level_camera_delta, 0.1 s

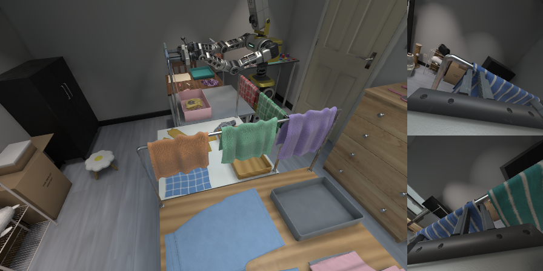R -284 313 1398, -95 1 -33, -30 35 89, 24. L -237 312 1193, -99 2 -16, -16 -30 94, 14. Base. Camera 1583, -4 64 77, 100 6 0

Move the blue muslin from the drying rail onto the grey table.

R500497490500497501499 L496501500500500499498 B500500500
